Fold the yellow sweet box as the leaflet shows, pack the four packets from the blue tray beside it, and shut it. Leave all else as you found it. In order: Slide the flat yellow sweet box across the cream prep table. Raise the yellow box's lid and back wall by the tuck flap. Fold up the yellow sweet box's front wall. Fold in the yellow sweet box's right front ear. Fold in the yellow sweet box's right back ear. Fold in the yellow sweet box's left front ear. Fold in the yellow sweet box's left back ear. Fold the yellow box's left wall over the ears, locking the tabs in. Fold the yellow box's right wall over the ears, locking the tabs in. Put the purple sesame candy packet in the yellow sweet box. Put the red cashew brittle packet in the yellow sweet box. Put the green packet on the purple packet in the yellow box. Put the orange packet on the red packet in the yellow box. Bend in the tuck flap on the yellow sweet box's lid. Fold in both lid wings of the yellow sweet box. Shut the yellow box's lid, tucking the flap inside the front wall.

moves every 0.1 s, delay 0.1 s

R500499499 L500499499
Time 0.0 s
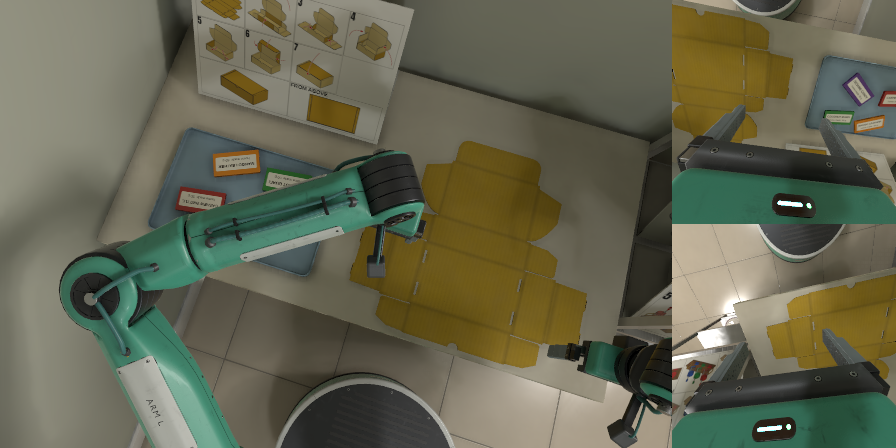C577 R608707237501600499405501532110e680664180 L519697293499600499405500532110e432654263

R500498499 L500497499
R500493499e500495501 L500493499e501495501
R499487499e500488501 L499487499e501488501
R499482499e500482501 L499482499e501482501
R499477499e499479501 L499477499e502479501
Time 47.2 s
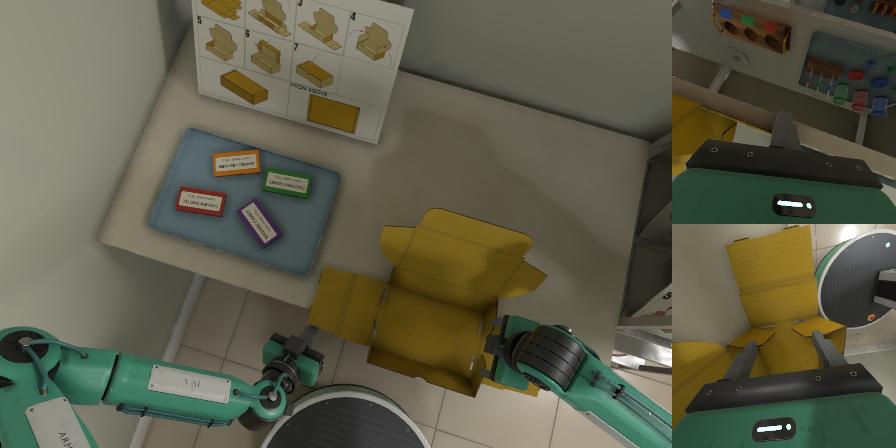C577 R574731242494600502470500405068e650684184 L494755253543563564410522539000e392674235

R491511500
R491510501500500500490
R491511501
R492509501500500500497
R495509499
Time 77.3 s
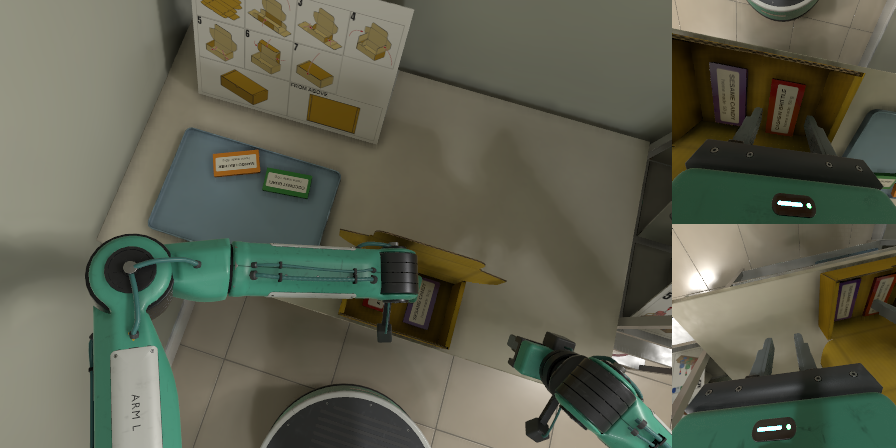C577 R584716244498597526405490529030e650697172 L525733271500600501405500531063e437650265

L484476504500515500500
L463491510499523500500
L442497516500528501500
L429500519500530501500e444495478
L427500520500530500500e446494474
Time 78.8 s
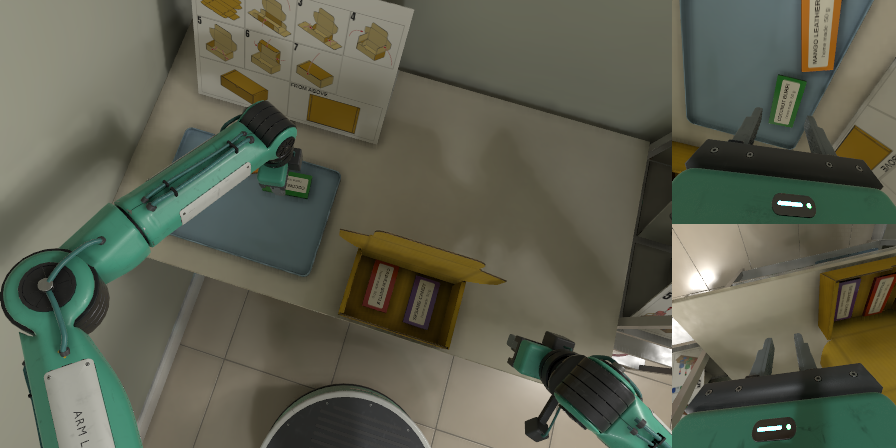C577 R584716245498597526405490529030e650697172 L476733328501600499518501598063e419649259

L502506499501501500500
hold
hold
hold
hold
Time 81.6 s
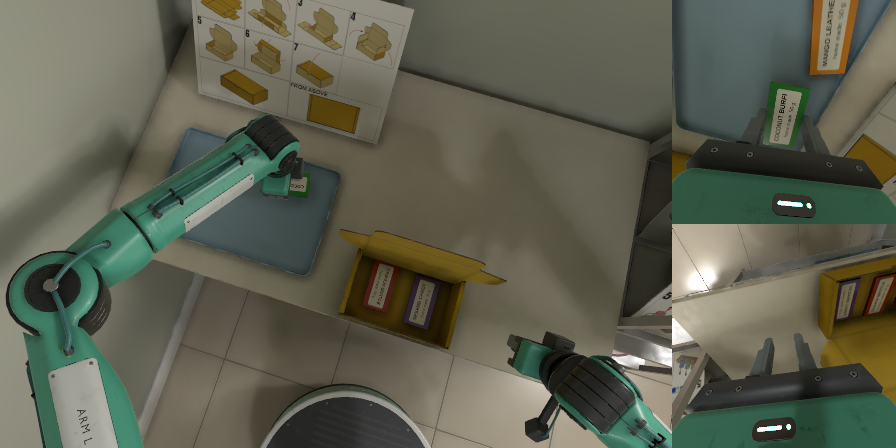C577 R584716245498597526405490529030e650697172 L476735320500600501503499600051e412647256

L510481420499470500500e468488482
L516485420499470499500e478493487
L527491440499472499500e499497500
L540496462498473500500e520500513
L558498473498475500500e541501525
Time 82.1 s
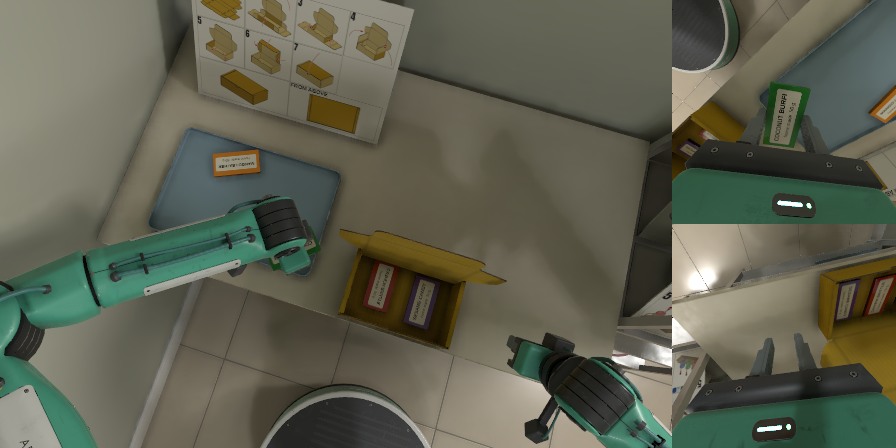C577 R584715244498597526405490529030e650697172 L486727284500600501450499587051e406643253

L571499476499478500500
L580498475500478500500
L583498474500478499500e573507524
L580498474500478499500e576505518
L571498477500479499500e568506510
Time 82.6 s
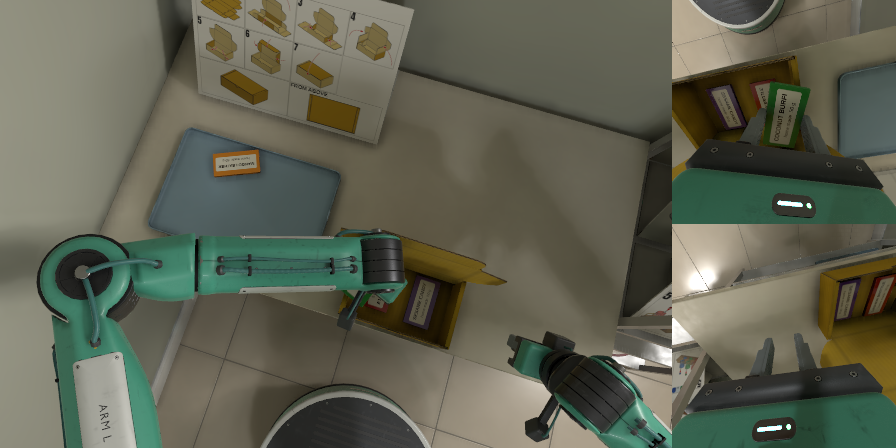C577 R584716245498597526405490529030e650697173 L526726271499600500418499557051e442646266

Re500500500 L552499483501479499500e550507505
L533500490501480499500e533506501
Re499504502 L515505496500488499500e515507500
L503506499
L498507499
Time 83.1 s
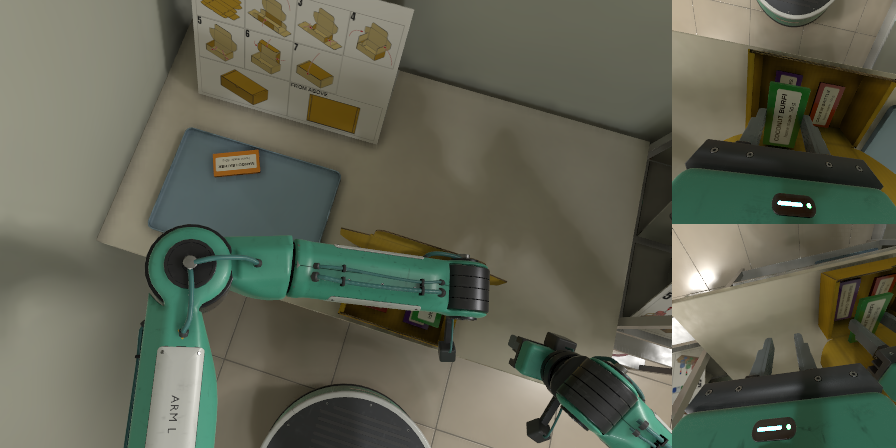C577 R584716244498597526405490529030e650698172 L547728264499600500404499530051e458649267

hold
hold
hold
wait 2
L498499500
hold
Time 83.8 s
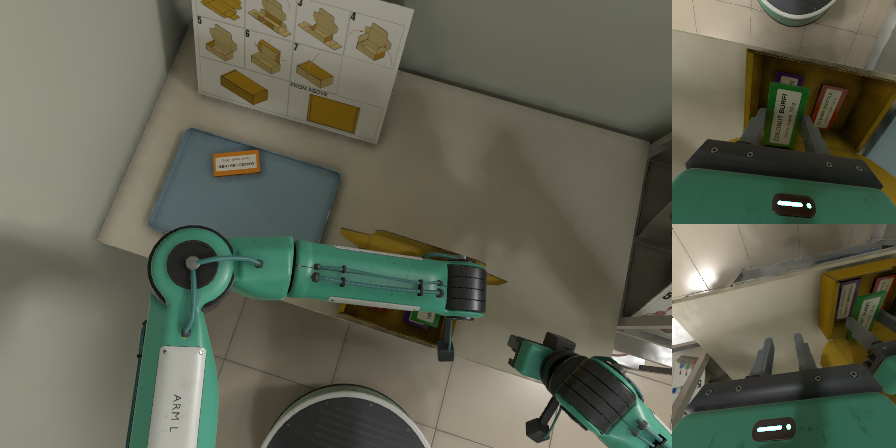C577 R584716244498597526405490529030e650697172 L547729265499600500405499530051e458649267

hold
hold
L499512500
L499526501
L499534501500501499500
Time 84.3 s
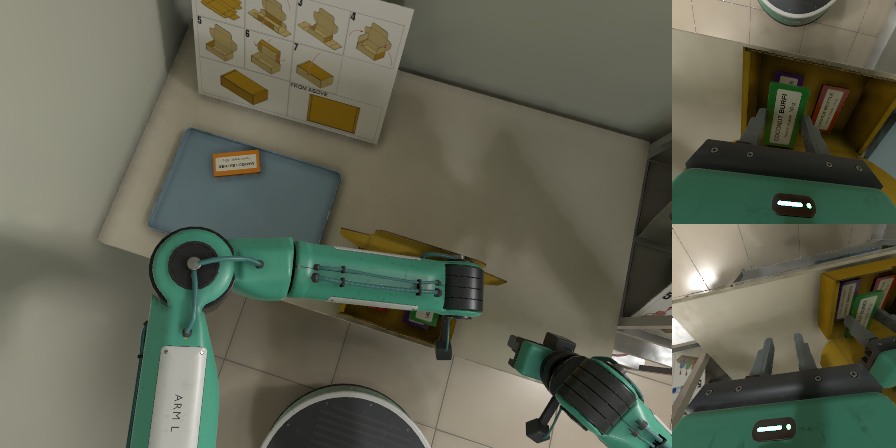C577 R584716244498597526405490529030e650697172 L547735265499600500405499530051e458652267

L499533501
L499522500
L499510499500500500510
L499502499500500500503e502500500
Le501499500
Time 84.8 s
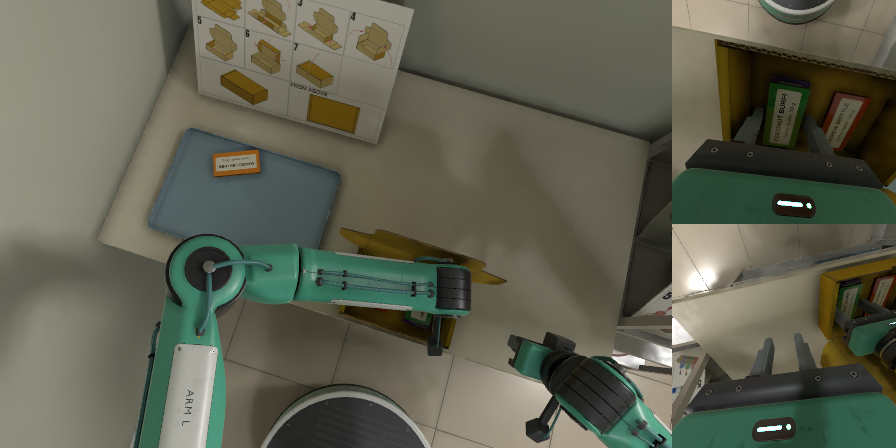C577 R584716244498597526405490529030e650697172 L547745265500600500405500531061e459659266

L499499499501500500508
hold
hold
L500498500
L500492500
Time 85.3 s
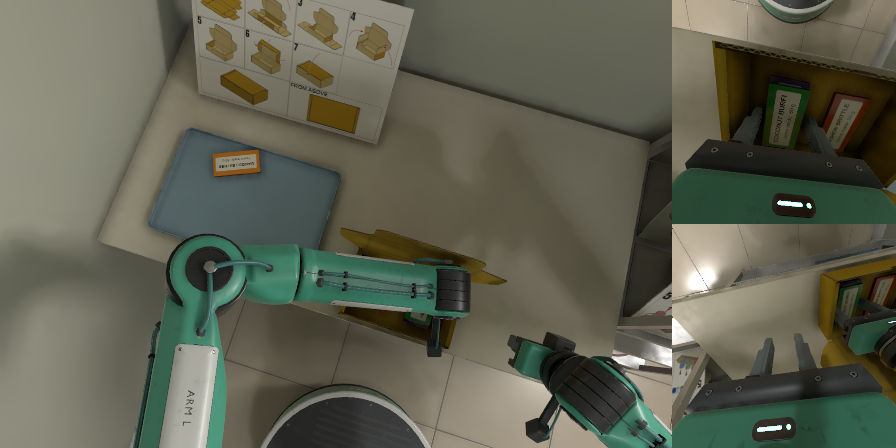C577 R584716244498597526405490529030e650697172 L547745265500600500405500531063e460658266

L499483499
L498462499
L497447499500501500500e493471503
L492460500500504500500e489475502
L482485502499507500500
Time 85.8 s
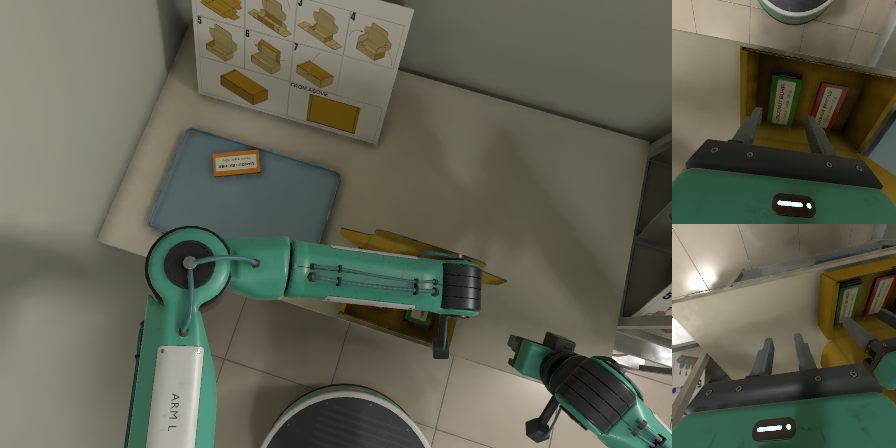C577 R584716244498597526405490529030e650697172 L546728266500600501405500532063e457650267

L464497506499509500500
L447500510500510500500
L432500512500510500500e437495489
Re499497500 L422500513500510500500e431492483
L419499515500511501500e429495476
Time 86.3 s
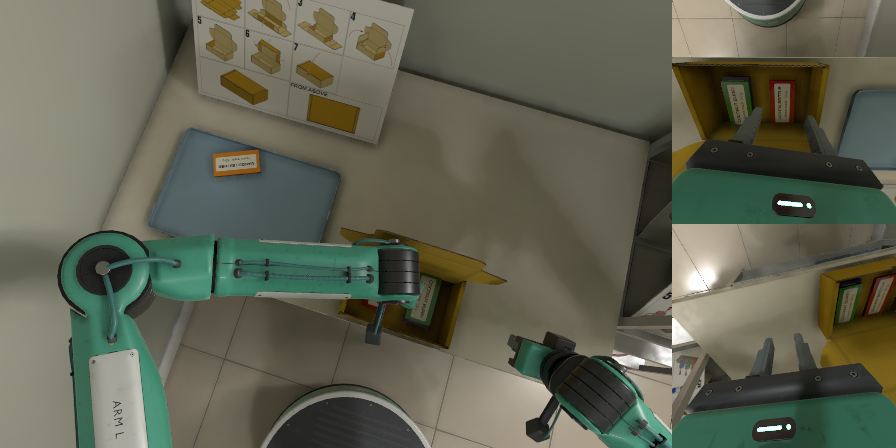C577 R584715244498597526405490529030e650697172 L515727271501600500413501550063e426645262

L420500517500511501500e433497471
L428499518500511501500e443496470
L434499520500512501500e453497471
L441500529501515501500e465498476
L446500540501518501500e478499483
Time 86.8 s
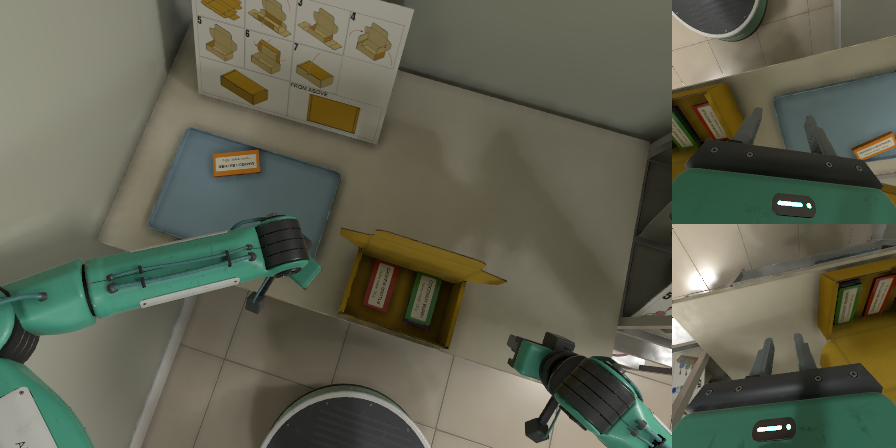C577 R584715244498597526405490529030e650697172 L477727283501600500428500569063e396643246

L450501553500519501500e490500492
L452502563500520500500e501501501
L457502569501520500500
L461503570501520501500
L467504565501520501500
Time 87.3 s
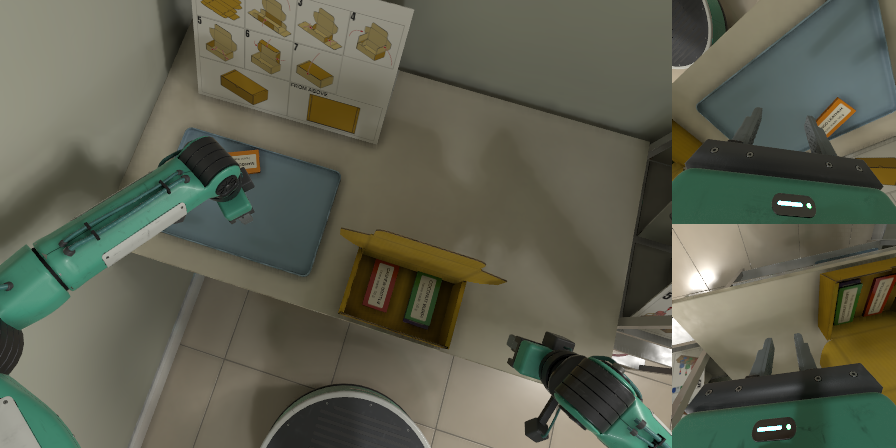C577 R584715244498597526405490529030e650697172 L451729318501600499458501591063e397645247

L474506556501520501500
L483507541501519501500
L491507526502518500500
L496509512502511500500e515505508
L500510502501504501500e510505505
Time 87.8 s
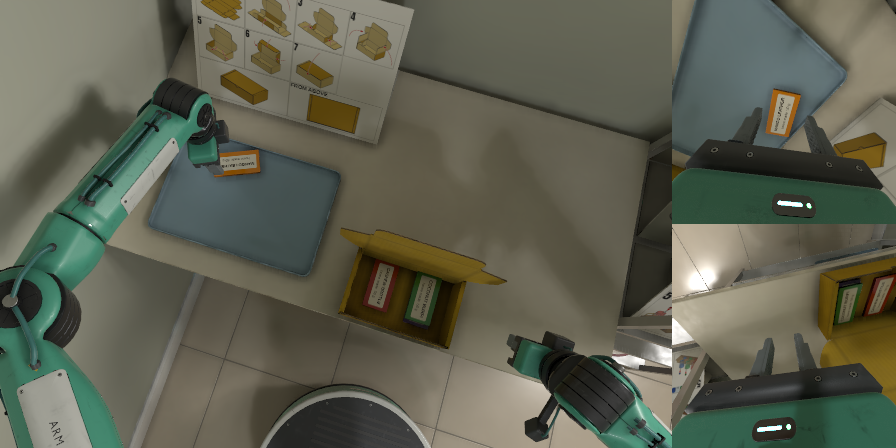C577 R584716245498597526405490529030e650697172 L441733338501600500489501599063e409650254

L502506499e507505503
hold
hold
hold
hold
hold
